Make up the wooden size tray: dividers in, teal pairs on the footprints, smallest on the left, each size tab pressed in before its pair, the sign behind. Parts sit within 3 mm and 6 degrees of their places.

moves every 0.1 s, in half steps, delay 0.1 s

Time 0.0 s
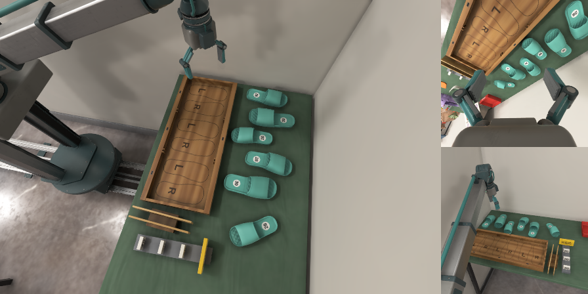C565 R488623368509599488584499554096e459575375

hold
B505500500
B519500500
B534499500
B542499500
B538500500
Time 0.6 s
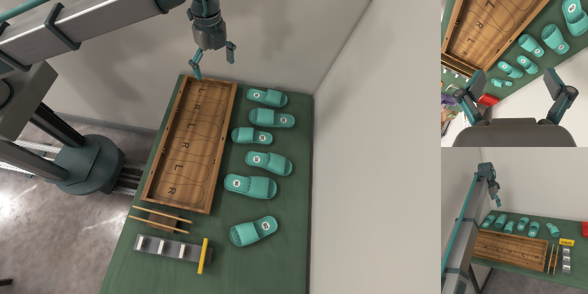C565 R497623366509599488584499554096e466575374

B524500500
hold
hold
hold
hold
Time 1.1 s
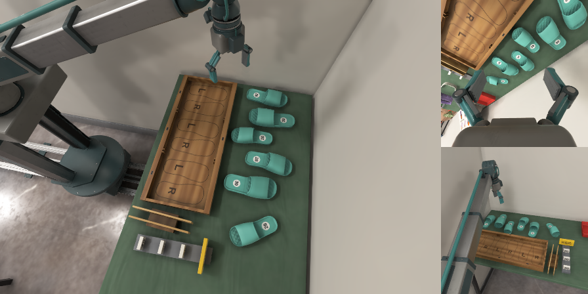C565 R505623364509599488584499554096e477575372

hold
hold
hold
hold
R480516479502518495460
R458532454503536489460
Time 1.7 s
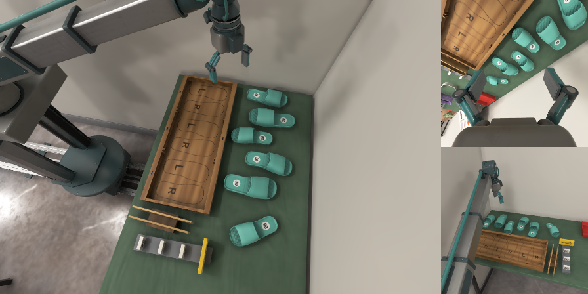C565 R505623364509599488584499554096e476575372

R438550428507556483460
R427558416509566478500
R423564412510572477460
R420566411510572477460
R419566409513572477460
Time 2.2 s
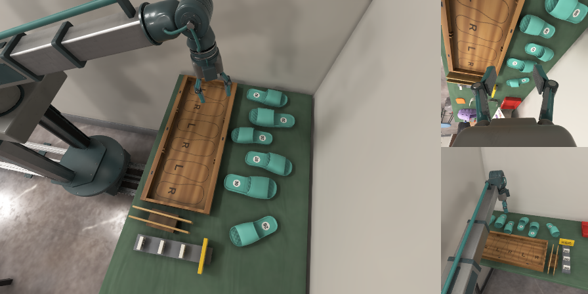C565 R492634350517598488598485517057e461584361

R418564407515572477472
R416564408517572476500
R416564408518572477500
R419564409519572476500
R419562409519572476500
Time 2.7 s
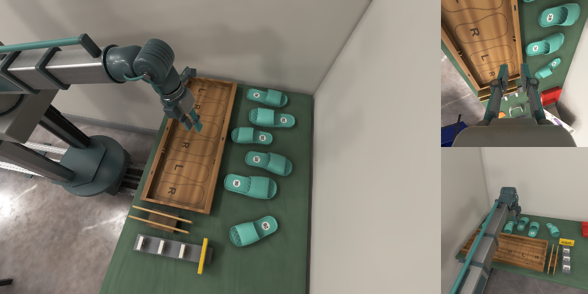C565 R476647332527596488589471466022e439597345

R418562407522572477500
R416562408524570476500
R416560408526570475500
R416562408526570475500
R418560407526570477500
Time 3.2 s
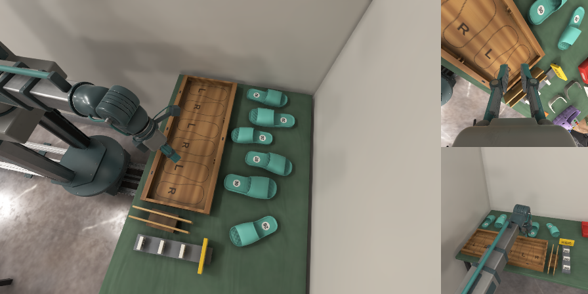C565 R460659313536592488556468424022e418610330

R418560407528568476500
R417558406531568477500
R415558406533566476500
R415556406533566476500
R417554410533564476500
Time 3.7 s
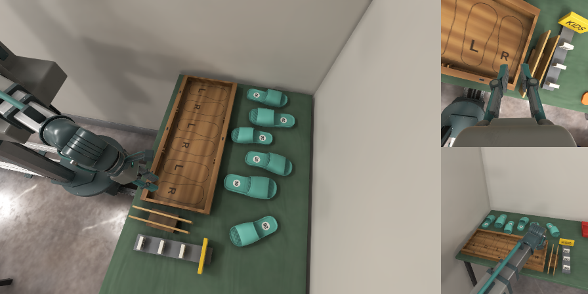C565 R441672293546588488505483402022e394625313

R427546421530556480500
R442538436524544485500
R463524459515528490500
hold
hold
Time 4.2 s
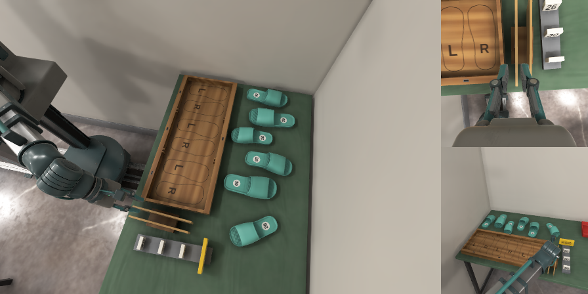C565 R431679281552584487476500403022e382633304

hold
R499500498
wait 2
R530520493
R558540486
R576558481
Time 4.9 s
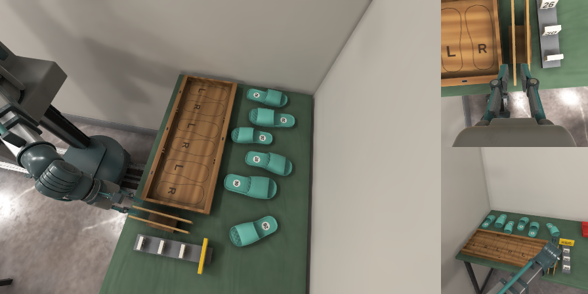C565 R432681280552584487475500403022e385634303

R571566481501502502500
R558564486
R542560490
R526542493
hold
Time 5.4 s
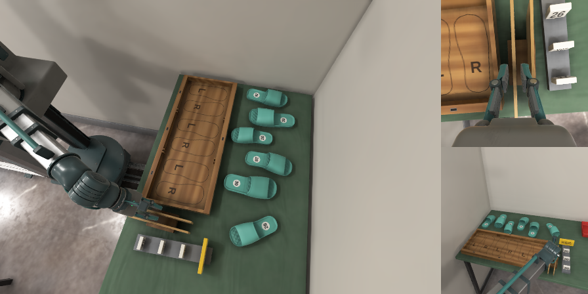C565 R444692277551585486475500403022e395643300

hold
R500502500500500500478
R500500500
hold
hold
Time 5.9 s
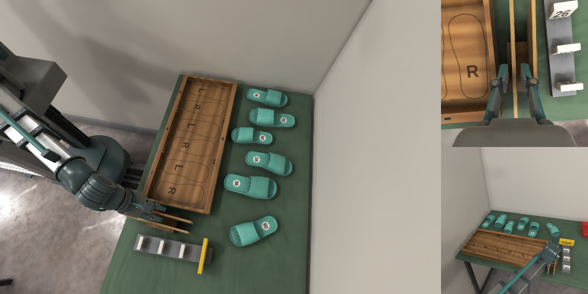C565 R446695277551585486474500403018e396645299

hold
hold
hold
hold
R500466500
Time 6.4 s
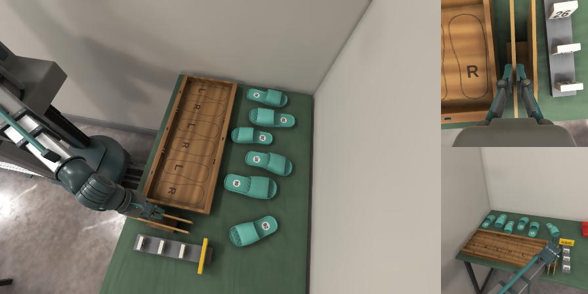C565 R446695277551585486475500403005e396645299

R503434505
R509420536
R519430571500498500500
R529456604
R535476624501498502500
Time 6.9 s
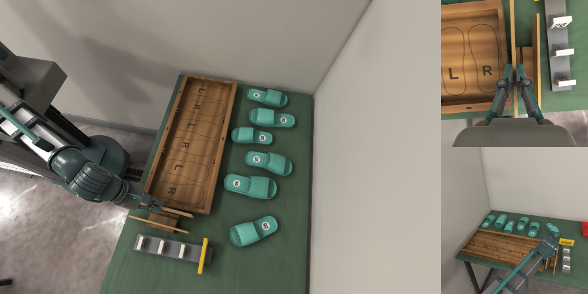C565 R447683283551585487475500403005e397637303

R537492632501498502500
R537500636
R538502638501498502500
R538504638
R538504638501498502500
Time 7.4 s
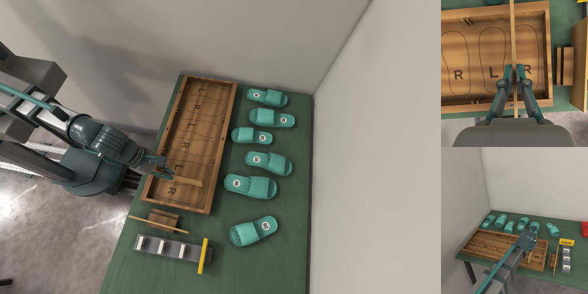C565 R455682309550585487476499403005e403634325

R538504638501496502500
R537502636
R537502636
R537502636503498501500
R538504638502498504500
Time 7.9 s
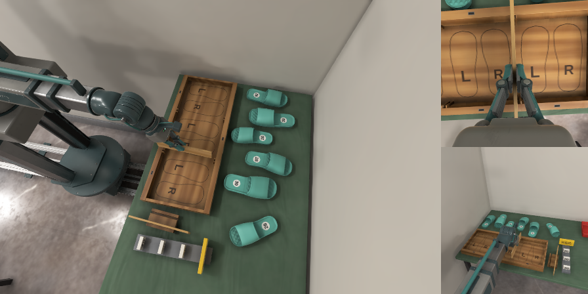C565 R462682337550586488477499403005e409634347

R538504638
R538504638501498502500
R537504636501498502500
R535502633
R531502617501498502500
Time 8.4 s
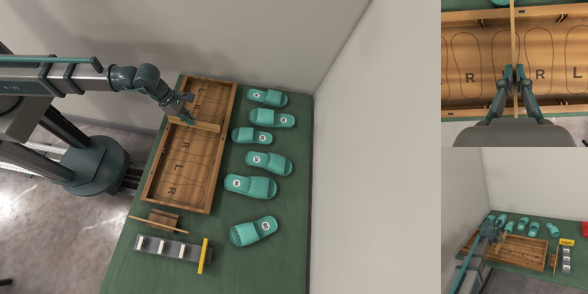C565 R470683364548587489478499402005e417634369

R526502594
R515502560503498501500
hold
R503500510
hold
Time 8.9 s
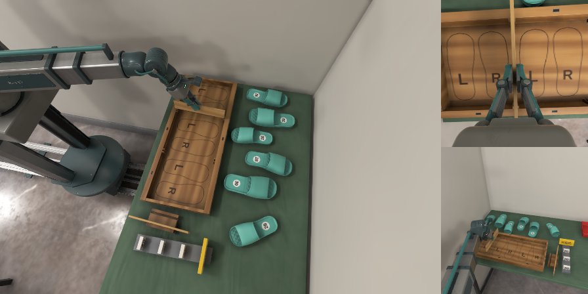C565 R474684379547587490479500402005e422635383

hold
hold
R500510500
R500520500
R503522501498498501500
R504518500497498499500
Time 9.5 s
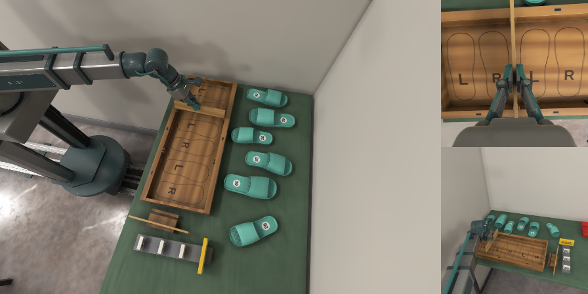C565 R474685379548587490479500402005e422637383

R504516500498500496500
R500518500498500492500
R498524501498500492500
R496532500498500492500
R498532501
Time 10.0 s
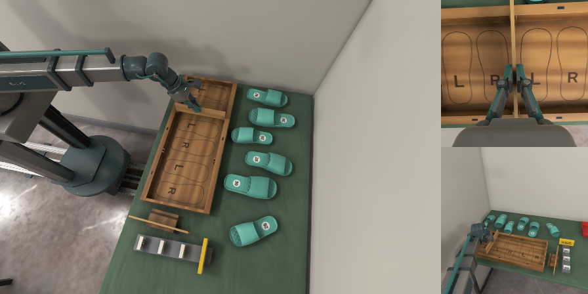C565 R474689379551586489480499402005e420641384

R498528501
R500520500
hold
hold
hold
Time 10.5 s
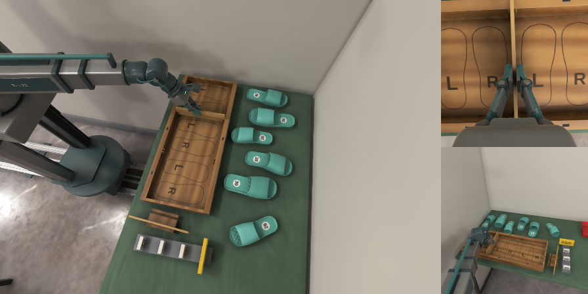C565 R474694379552585489480499402005e420644384

R500502500500500500516
hold
hold
hold
hold
hold
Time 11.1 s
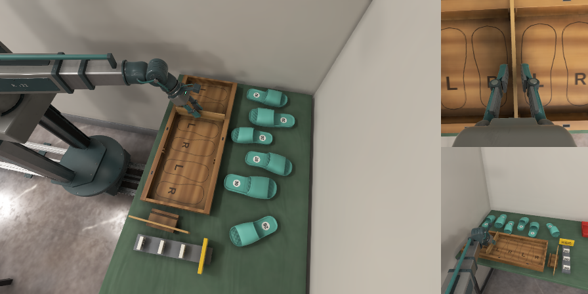C565 R474694379552585489480499402022e420644384

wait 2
R500462500
R497426495
R486408464
R472416429
R458446393500502500500
R452472372
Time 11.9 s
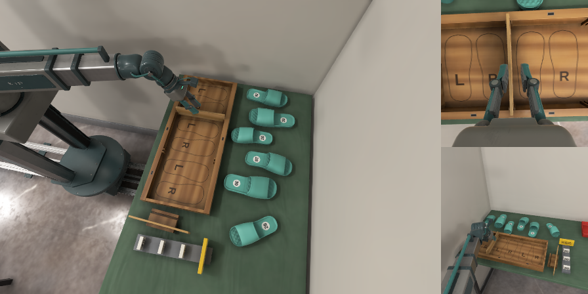C565 R472680373552585489480499402022e416632377

R446492361
R446502357500502500500
R445506355
R445508355500502500500
R445508355500504500500
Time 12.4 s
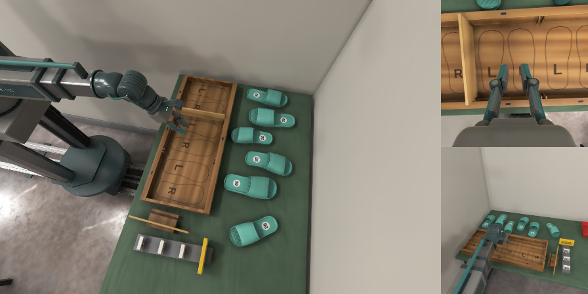C565 R462679348552585489479500402022e408632359

R443508356
R443508356
R443506356
R445506355
R445508355498502501500
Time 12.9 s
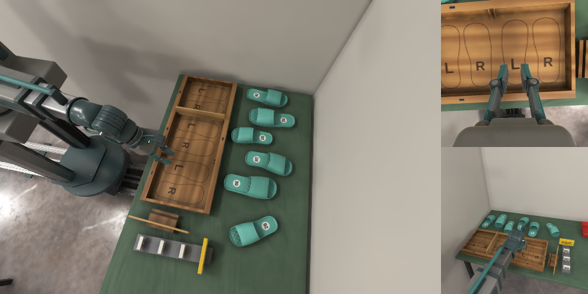C565 R451680319552585488477500403022e398633335

R445508355498504501500
R443508356
R444508358
R446508361500502500500
R453506375
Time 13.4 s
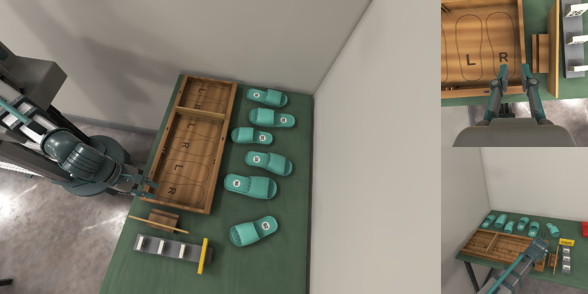C565 R440682290552585487476500403022e390634312

R461504399500502500500
R476502436
R487502466
hold
hold
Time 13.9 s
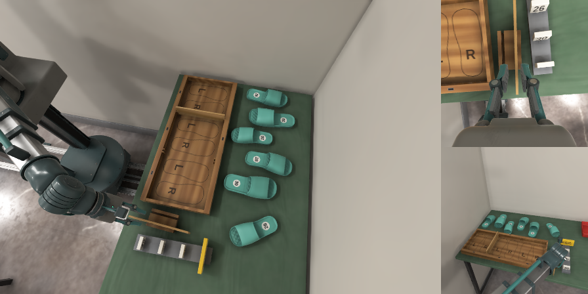C565 R433683272552585487475500403022e384635296

hold
hold
R522514495
R542530490
R554544488
R550550488
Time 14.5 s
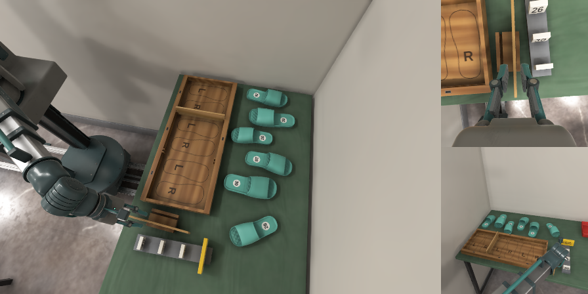C565 R436685270552585487475500403022e389638294

R539550489
R529548492
R520534494
hold
hold
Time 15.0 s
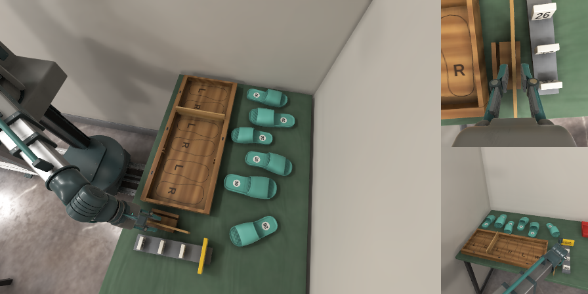C565 R443694269552585487475500403022e395645292

R501502502500500500478
hold
R500500500
hold
hold
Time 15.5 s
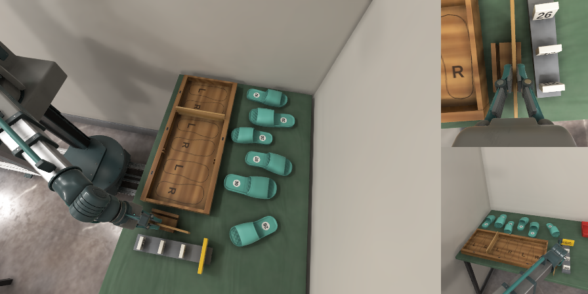C565 R444695269552585487475500403006e395645292

hold
hold
hold
R500462500
R502428508
R512418541
